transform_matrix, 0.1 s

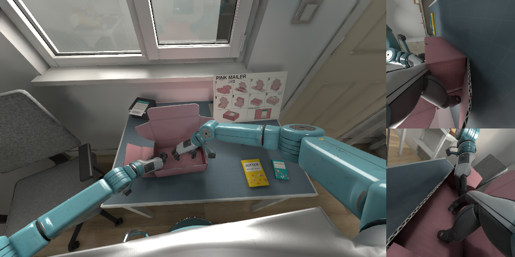R 440 -20 17, 1 0 -100, 9 100 0, 57, tips 15 11 124, 21 83 125, 4 83 125. L 458 117 28, 77 1 -64, -1 100 0, 26, tips 16 -26 125, 21 -67 125, 4 -67 125. Base. Camera 133 -11 654, 60 -9 -80, -15 -99 0
right matrix: -0.996 0.085 0.008 0.440 0.085 0.996 -0.005 -0.020 -0.008 -0.004 -1.000 0.017; gripper: 0.057; thumb: 0.015 0.011 0.124; index: 0.021 0.083 0.125; middle: 0.004 0.083 0.125
left matrix: -0.642 -0.006 0.767 0.458 -0.001 1.000 0.007 0.117 -0.767 0.004 -0.642 0.028; gripper: 0.026; thumb: 0.016 -0.026 0.125; index: 0.021 -0.067 0.125; middle: 0.004 -0.067 0.125
base: 0.000 0.000 0.000

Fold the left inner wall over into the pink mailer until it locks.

right matrix: -0.997 0.081 0.000 0.437 0.081 0.996 -0.038 -0.025 -0.004 -0.038 -0.999 0.004; gripper: 0.058; index: 0.022 0.083 0.126; middle: 0.004 0.084 0.125
left matrix: -0.638 -0.004 0.770 0.459 -0.002 1.000 0.004 0.117 -0.770 0.001 -0.638 0.058; gripper: 0.027
